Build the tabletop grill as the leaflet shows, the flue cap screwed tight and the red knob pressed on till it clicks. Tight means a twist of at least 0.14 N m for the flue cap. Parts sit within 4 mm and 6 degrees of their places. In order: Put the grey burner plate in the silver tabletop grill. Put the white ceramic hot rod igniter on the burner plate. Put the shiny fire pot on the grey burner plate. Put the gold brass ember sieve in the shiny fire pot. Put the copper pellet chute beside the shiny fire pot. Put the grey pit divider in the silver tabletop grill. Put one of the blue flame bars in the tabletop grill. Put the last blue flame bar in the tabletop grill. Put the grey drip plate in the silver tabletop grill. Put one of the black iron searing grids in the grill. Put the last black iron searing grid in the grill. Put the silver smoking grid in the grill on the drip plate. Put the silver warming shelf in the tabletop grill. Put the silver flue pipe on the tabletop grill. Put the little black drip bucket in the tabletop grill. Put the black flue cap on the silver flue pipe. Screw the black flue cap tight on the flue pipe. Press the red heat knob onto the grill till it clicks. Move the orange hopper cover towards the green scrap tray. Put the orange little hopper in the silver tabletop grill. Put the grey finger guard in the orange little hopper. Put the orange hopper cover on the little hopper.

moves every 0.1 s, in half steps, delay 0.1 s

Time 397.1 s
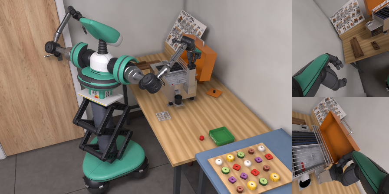C536 R573730653499600500556501583018t515528624i524560625m506563625r490540562l479539556e507725585 L383723780500600500419500441035t515478624i524428626m506428625r490459566l478461560e315739746

Rt503527490m499485493r500500497l500500498
Rt504529489i498488496m499484493r500501497l500500498
R500498500500506500500l500500498
R500498500500520500500t504531487i497488495m500483492r500501498l500501498
R499500498500524500500t505534485i497486494m500481491r500501498
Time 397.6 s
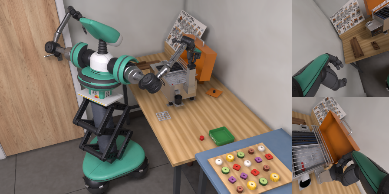C536 R573730653499600500557501582018t514529624i524559625m505563625r490541559l479540553e507724585 L383723780500600500419500441035t515478624i524428626m506428625r490459566l478461560e315739746

Rt506535484i497486494m499480490l500501499
Rr500501499l500501499
hold
hold
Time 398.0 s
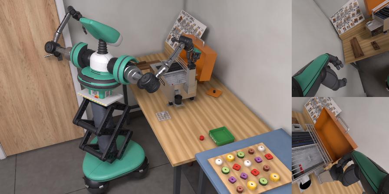C536 R573730653499600500565501576017t512529624i524559624m504564625r490542557l478541551e505723584 L383723780500600500419500441035t515478624i524428626m506428625r490459566l478461560e315739746

R502498499500514500500r499501499
R502498499500526500500
R500500500500522500500
hold
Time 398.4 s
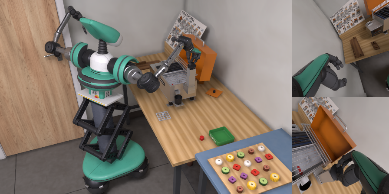C536 R573730653499600500573500569016t510530623i524558624m504564625r490543556l478542551e503722584 L383723780500600500419500441035t515478624i524428626m506428625r490459566l478461560e315739746

Rt511534485m502478490
hold
R500500500500502500500
R500500500498514501500t511535484m494478489
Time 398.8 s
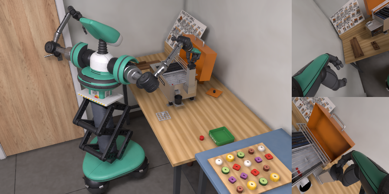C536 R573730653499600500574500567017t511529624i524558624m511564625r490543556l478542551e503722584 L383723780500600500419500441035t515478624i524428626m506428625r490459566l478461560e315739746

R500498500498524501500
R500498500500520500500
Rt513535484
hold
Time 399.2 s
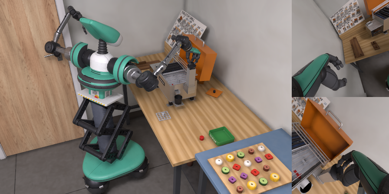C536 R573730653499600500581501558015t510530623i524558624m500562625r490543556l478542551e502720583 L383723780500600500419500441035t515478624i524428626m506428625r490459566l478461560e315739746

hold
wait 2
R499498498
Ri496485494
hold
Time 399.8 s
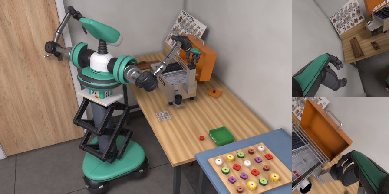C536 R573730653499600500581500559015t511530623i524559624m499562625r490543556l478542551e502720583 L383723780500600500419500441035t515478624i524428626m506428625r490459566l478461560e315739746

hold
R499498498500516500500
R499498498500528500500m506479489
R499498498497522499500
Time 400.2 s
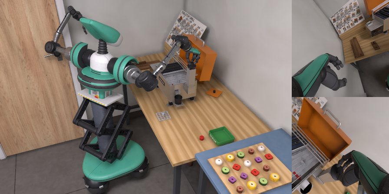C536 R573730653499600500585500553015t510530623i523559624m499562625r490543556l478542551e502720583 L383723780500600500419500441035t515478624i524428626m506428625r490459566l478461560e315739746

hold
R500498500500502500500t504531485i498488494m505477487
Rt497520490i499487495m502490496
Rm501492497
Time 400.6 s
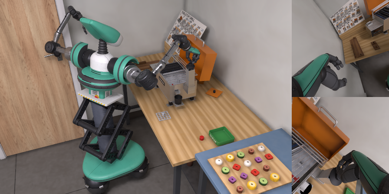C536 R574730653500600500588501548000t522548618i521556623m504549619r490543556l478542551e501718583 L384723780500600500419500441035t515478624i524428626m506428625r490459566l478461560e315739746

Rt497509496i500491497m501498500r500500502l500500501
Rt495490504i501503500m501510503r500498506l501498503
Rt494475506i501513501m501518504r500498505l501498507
Rt495474506i501514501m501519504r500498507l500499504
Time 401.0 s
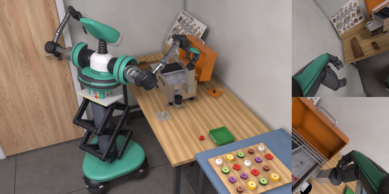C536 R573730653500600500588500547000t520548618i523559624m505554622r490541560l478540553e501718583 L383723780500600500419500441035t515478624i524428626m506428625r490459566l478461560e315739746

Rt495469506m501514503l500499502
Rt494467506r500500504l500500502
Rt493467504
Rt491475501
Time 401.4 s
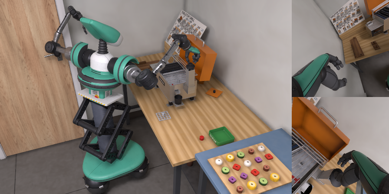C536 R573730654499600500588501547033t519523624i524571625m506571626r490540565l478539557e501718584 L383723781500600500419500441035t515478624i524428626m506428625r490459566l478461560e315739746

Rt497496500l501500501
Rt501509500l501500501
Rt503514500
R501500502500498500500
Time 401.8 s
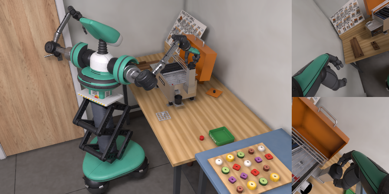C536 R573730653500600500588501548040t514517624i524572625m506572626r490540566l479539559e501718583 L383723780500600500419500441035t515478624i524428626m506428625r490459566l478461560e315739746

R499500498500472500500
R499500498500442500500
R502500499500426500500
R502500499500424500500
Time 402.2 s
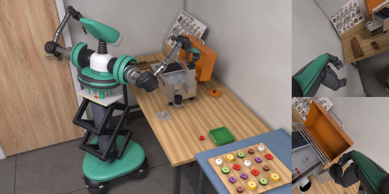C536 R573730653500600499567501574035t515522624i524572625m506572626r490540566l479539559e504723584 L383723780500600500419500441035t515478624i524428626m506428625r490459566l478461560e315739746

R500500500500422500500
R498498501500426500500
R500500500500450500500
hold
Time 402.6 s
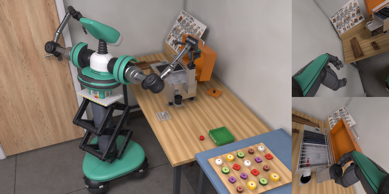C536 R573730653500600500528500596035t515522624i524572625m506572626r490540566l479539559e511727587 L383723780500600500419500441035t515478624i524428626m506428625r490459566l478461560e315739746

R500500500500496500500
hold
Rt500501500i500498500m500497500
Rt500503500i500495500m500494500
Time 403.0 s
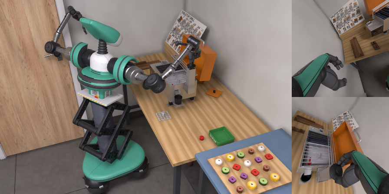C536 R573730653500600500523500597035t515522624i524572625m506572626r490540566l479539559e513727589 L383723780500600500419500441035t515478624i524428626m506428625r490459566l478461560e315739746

Rt500504500
Rt500504500i500495500m500494500
Rt500504500i500495500m500494500
Rt500504500i500495500m500494500
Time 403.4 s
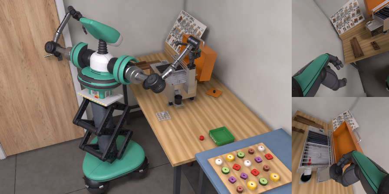C536 R573730653500600500523500597024t515526624i524565625m506564626r490540566l479539559e513727589 L383723780500600500419500441035t515478624i524428626m506428625r490459566l478461560e315739746

Rt500499500i500495500m500500499
Ri500495500
Rt500506499i500498499m500495498
Rt502522494i498492497m500488496r500500498l500500499
